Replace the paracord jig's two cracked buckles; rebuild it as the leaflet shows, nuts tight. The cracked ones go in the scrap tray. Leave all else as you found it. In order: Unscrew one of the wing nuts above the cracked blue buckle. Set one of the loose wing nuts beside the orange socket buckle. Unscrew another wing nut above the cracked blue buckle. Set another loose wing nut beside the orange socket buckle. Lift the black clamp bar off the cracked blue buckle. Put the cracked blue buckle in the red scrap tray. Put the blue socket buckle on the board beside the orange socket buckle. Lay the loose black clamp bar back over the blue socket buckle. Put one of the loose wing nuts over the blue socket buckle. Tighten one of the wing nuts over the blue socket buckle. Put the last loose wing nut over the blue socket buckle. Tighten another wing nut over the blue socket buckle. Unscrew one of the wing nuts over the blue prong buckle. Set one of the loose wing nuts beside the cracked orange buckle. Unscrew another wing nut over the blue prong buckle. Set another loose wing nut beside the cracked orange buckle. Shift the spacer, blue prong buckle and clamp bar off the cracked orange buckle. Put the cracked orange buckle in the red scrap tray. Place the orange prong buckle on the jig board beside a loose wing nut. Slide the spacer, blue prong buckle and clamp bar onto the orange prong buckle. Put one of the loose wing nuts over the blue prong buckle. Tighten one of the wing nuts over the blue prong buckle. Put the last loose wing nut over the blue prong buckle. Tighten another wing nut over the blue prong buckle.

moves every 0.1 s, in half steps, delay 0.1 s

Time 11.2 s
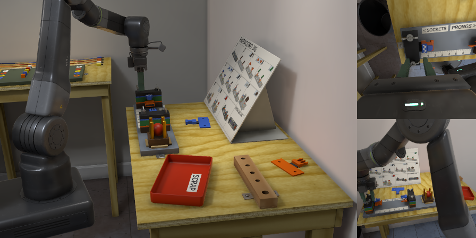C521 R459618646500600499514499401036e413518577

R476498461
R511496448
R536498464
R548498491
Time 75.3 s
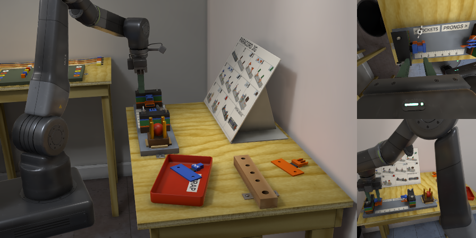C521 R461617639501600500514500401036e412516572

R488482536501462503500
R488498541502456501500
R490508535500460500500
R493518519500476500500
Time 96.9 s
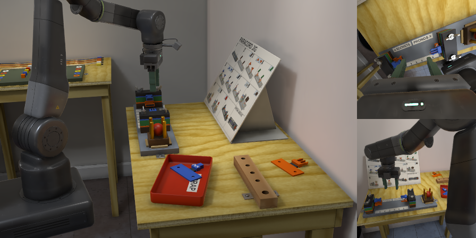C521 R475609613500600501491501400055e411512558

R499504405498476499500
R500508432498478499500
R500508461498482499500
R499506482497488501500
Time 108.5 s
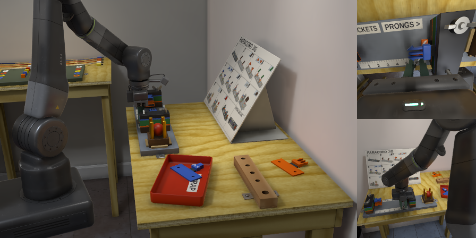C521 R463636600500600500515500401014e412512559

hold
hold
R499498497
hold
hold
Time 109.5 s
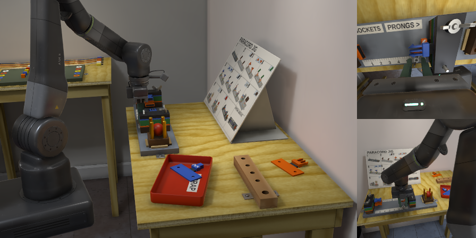C521 R463631600500600499515499401024e410511557

R499420497
R503428497500500500512
R515450491
R530470483
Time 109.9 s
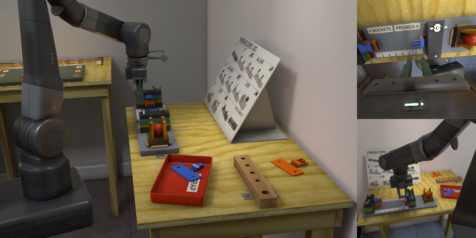C521 R463615600500600500515500401024e404509548

R554488470
R571498460
R562510465
R542518475
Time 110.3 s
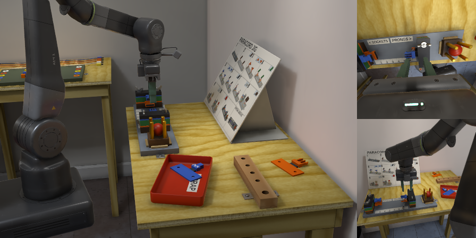C521 R476612593499600500514500401036e407510548

R521524488
R506526496
R498518499
hold
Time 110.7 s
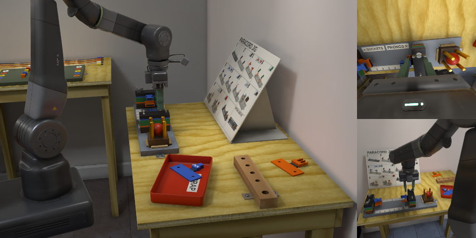C521 R480618591499600500515500401036e411511551

hold
hold
R506500501
R513500501
R517500501
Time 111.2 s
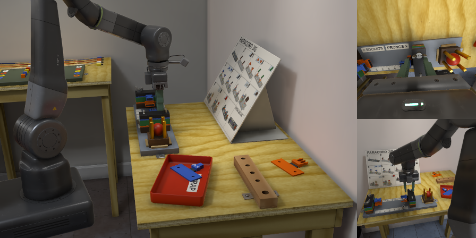C521 R480618591500600500515500401036e412511552

R522500504
R531500503
R531500503
R525498518
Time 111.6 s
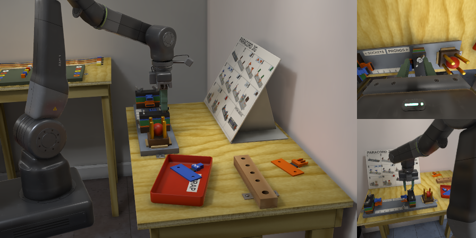C521 R484618591499600499514500401036e415512554

R514498533
R490498535
R468498532
R452498513
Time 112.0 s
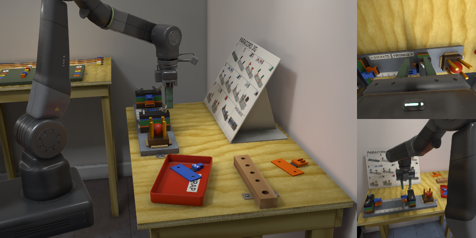C521 R487618597499600499514499401037e418513557

R449500492
R467498465
R495498449
R524498463
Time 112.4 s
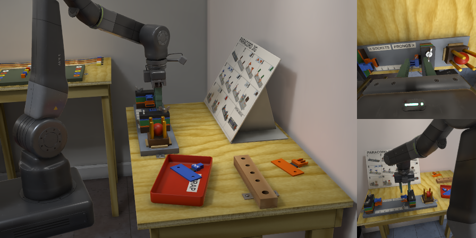C521 R478618596500600500515500401036e412511553

R544498485
R547500513
R539500531
R507500538
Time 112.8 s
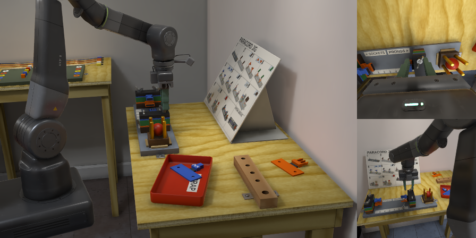C521 R485618592499600500514500401036e416512554

R474498537
R453498520
R449498496
R464498468
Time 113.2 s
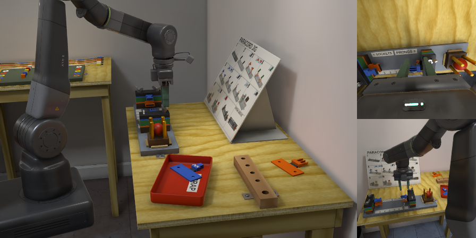C521 R483618599500600499515499401036e415512556

R487498452
R518498462
R540498479
R548500505
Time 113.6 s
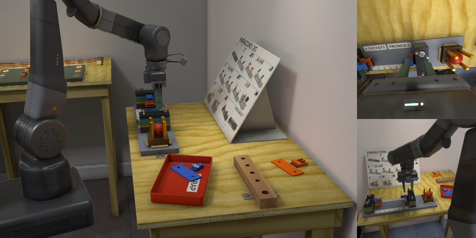C521 R480617592500600500515500401036e412511552

R544500524
R513500539
R481498542
R460498526
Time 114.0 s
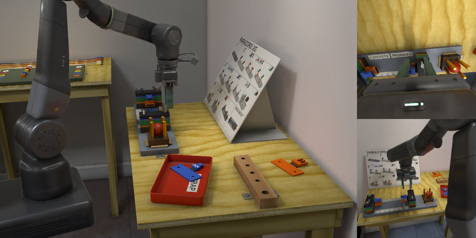C521 R487618596499600499514499401037e418513557

R450498499
R458498472
R479498455
R512500459
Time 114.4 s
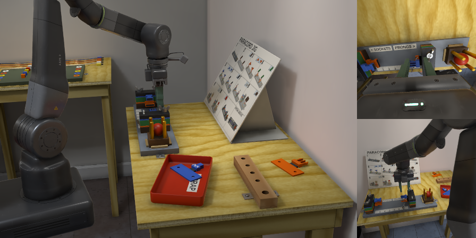C521 R479617597500600500515500401036e412511554

R538500474
R550500497
R549498518
R520498538
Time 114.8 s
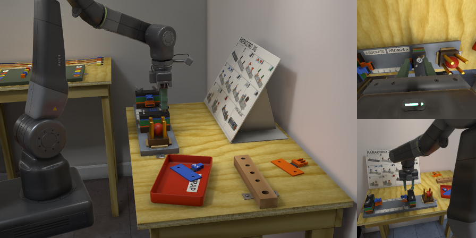C521 R485617592499600500515500401036e415512554

R486498544
R463498529
R452500504
R455498477
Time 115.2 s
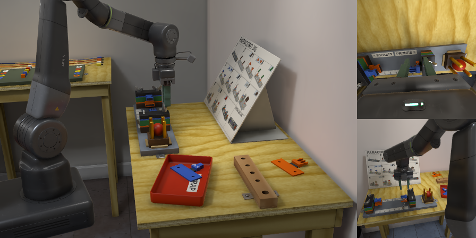C521 R484617599500600499515499401037e416512557

R473498459
R505498460
R532500468
R549500489
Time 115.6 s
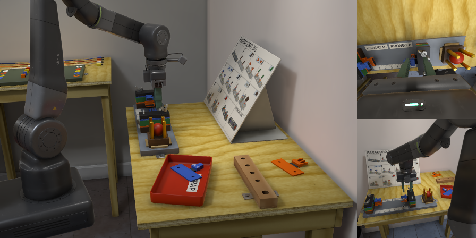C521 R479617593500600500515500401036e411511552

R550498512
R527498537
R496500547
R470498532
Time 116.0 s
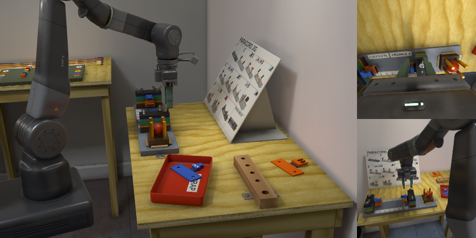C521 R488617595499600499514499401037e418513556

R453498507
R455498479
R468498463
R495498463
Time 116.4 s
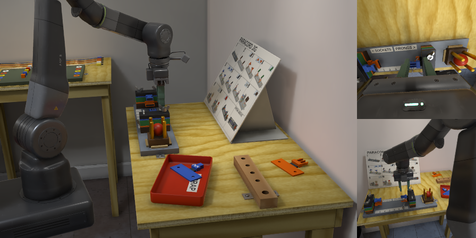C521 R480617597500600499514499401036e413511554

R519500469
R527500484
R523498497
R513498501
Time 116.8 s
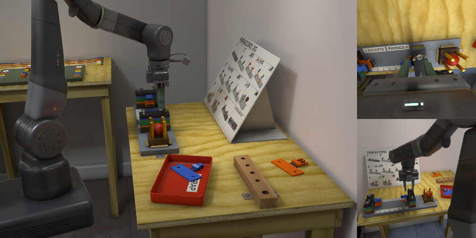C521 R482617591500600500514500401036e412511552

R504500500
hold
hold
R500508491500500500489
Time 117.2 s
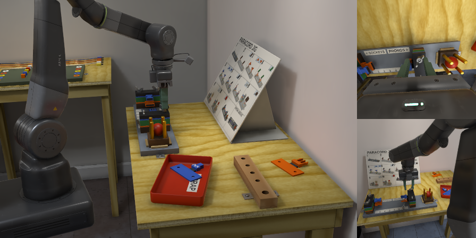C521 R484617591500600500515500401036e414511553

R500516485500500500464
R501512489
hold
R498500499
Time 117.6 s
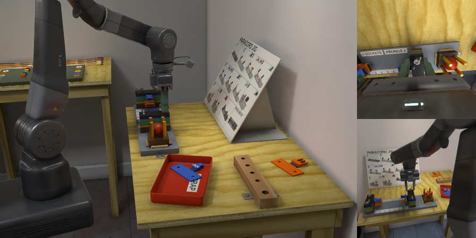C521 R484619589499600500515500401024e415512553

hold
hold
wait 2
R498486499
R499474502
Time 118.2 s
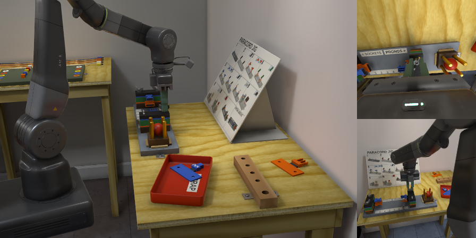C521 R484619589500600499515499401014e415511553

R499472513
R498478528
R499490550
R500506562
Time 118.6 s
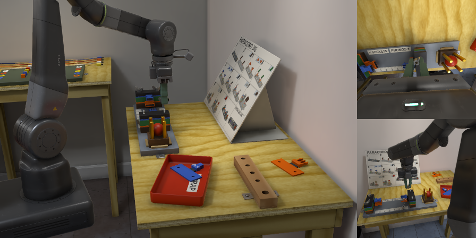C521 R484614594500600499514500401014e413511552

R500528548
R499546526
R499564511
R499574502
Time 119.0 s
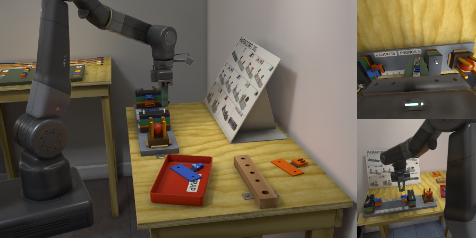C521 R484621603500600499515499401014e418513559

R499568497
R499552497
R498532499
R498514499501500498510
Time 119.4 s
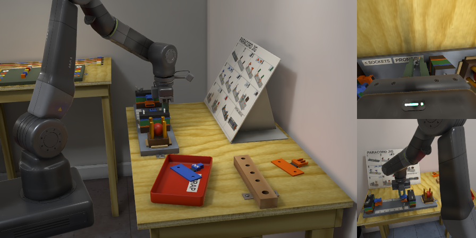C521 R484635603499600499515499401014e424516566

R499502497
hold
hold
hold
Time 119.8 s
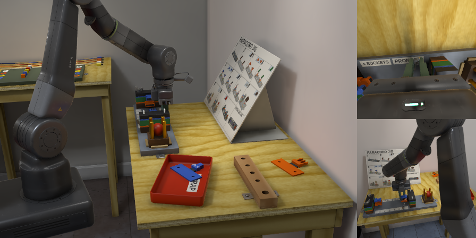C521 R484636603500600500515500401020e424517566

R500500500
hold
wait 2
R499482497
R499464497
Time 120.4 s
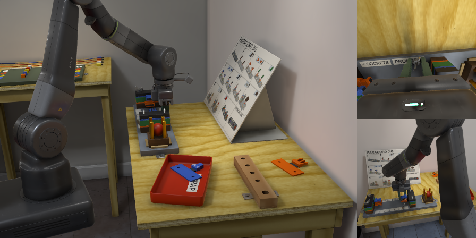C521 R484636603500600500515500401024e424517566

R498440499
R498424499500500500540
R498426499500500500540
R499440497500496500540
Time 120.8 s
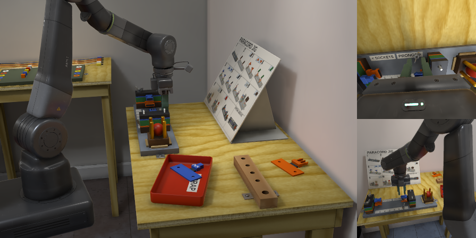C521 R484624603500600500515500401024e419514561

R496458494500480500540
R494474489500464500540
R492484483499454502540
R489490480500448500540
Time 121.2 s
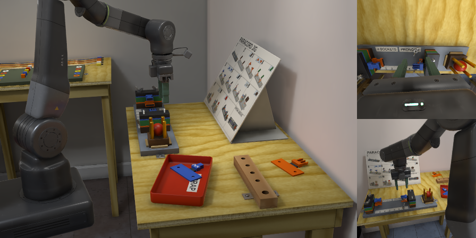C521 R483614602500600500529500404060e415512557

R486494478500444500531
R486496478500440500500
R488498479500434500500
R488500479500432500500
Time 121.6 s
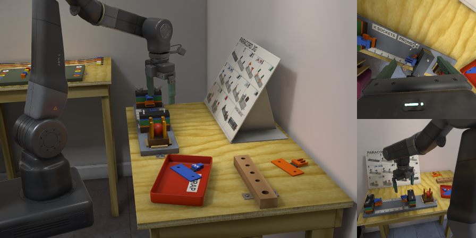C521 R481613597500600500566500425110e412511553

R487500476500434500500
R487500476500436500500
R488502479500440500500
R488504479500444500500
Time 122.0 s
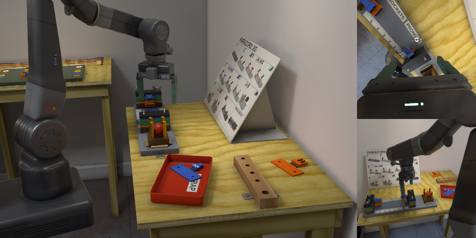C521 R478613593500600500594500467110e409510550

R489506480498448499500
R490512482498454499500
R493524490500468500500
R496536494500482500500
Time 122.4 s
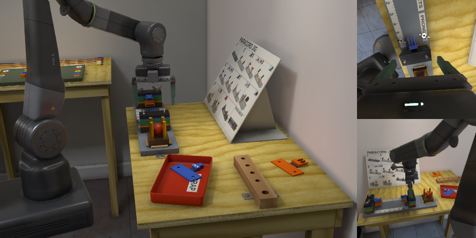C521 R476615589500600500600500506110e407510548

R499546497500492500500
R498552499
R500546500
R500536500500500500460
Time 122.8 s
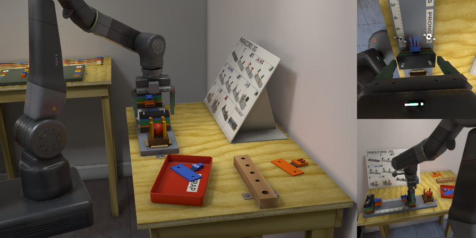C521 R475625588500600500599500515110e411511551

R498518499500500500460
R498506499500502500460
hold
R501498498500500500490
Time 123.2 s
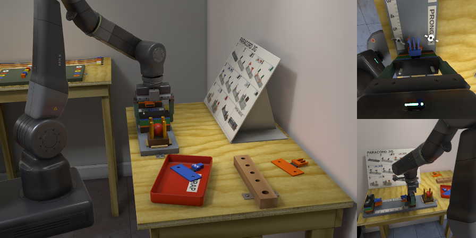C521 R475630588500600500599500514099e413511554

R499498497500500500490
R498498499500500500490
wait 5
R500486500
R500472500
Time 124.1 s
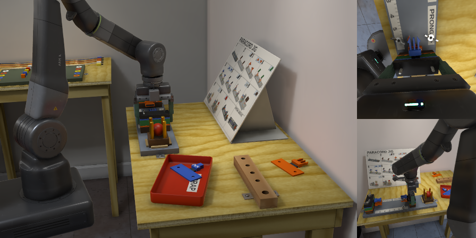C521 R475630588500600500599500514099e413511553

R499462497
R499456497
R500454500
R499458502
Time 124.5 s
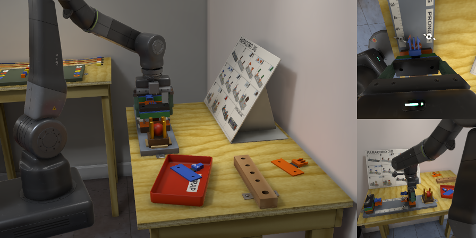C521 R475622588500600500599500514099e410510550

R498462510
R496470522
R492480551
R488492578
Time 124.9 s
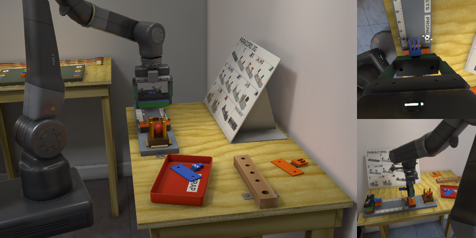C521 R475614590500600500599500514099e407510548

R486504588
R487516582
R491534558
R496550529
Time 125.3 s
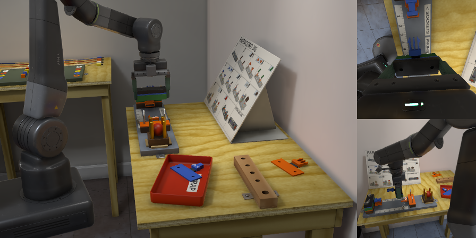C521 R472615608500600499599500514099e410511556

R498566510
R499574502
R501560498
R499540497
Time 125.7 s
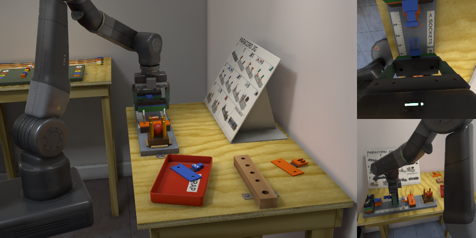C521 R472629613500600499599500514099e416514565

R497518497
hold
hold
hold
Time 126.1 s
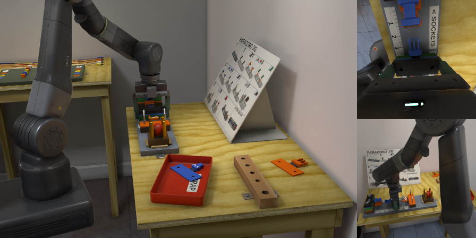C521 R471634612500600500599500514099e418515567

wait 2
R500504500
R500508500
R499508497
R499506497500500500511
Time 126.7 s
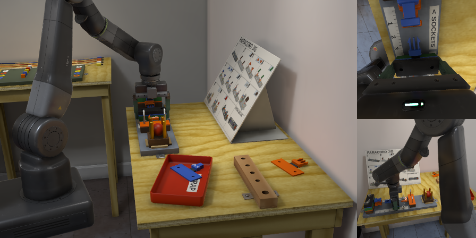C521 R472635613500600500599500514099e418516568

hold
hold
hold
hold
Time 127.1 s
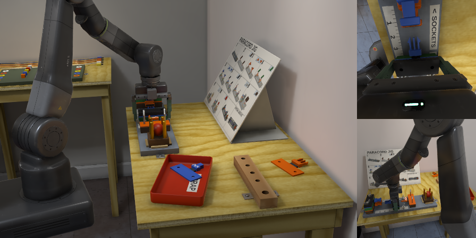C521 R472636612500600500599500514110e419516568

hold
R498484499
R498464499
R499440497
R499424497
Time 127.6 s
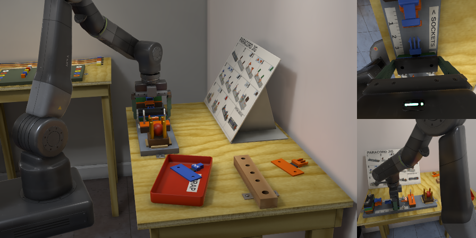C521 R472633613500600499599500514110e417515567

R499424497
R501434494
R505452476
R506470452
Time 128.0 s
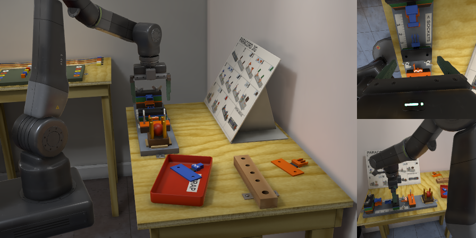C521 R472617612500600500599500514110e412512559

R511486424
R513496405
R511508413
R509518436
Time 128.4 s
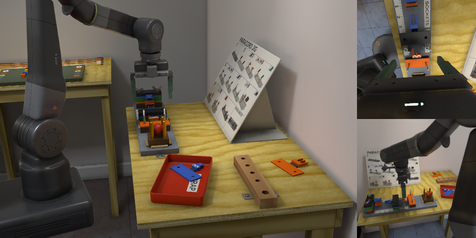C521 R474613597500600500599500514110e408510550

R504532467
R501544489
R501552498
R500554500
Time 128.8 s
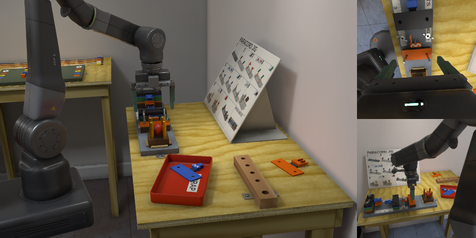C521 R475620588500600500599500514110e409510549

R498548499
R498536499
R500518500
R500504500
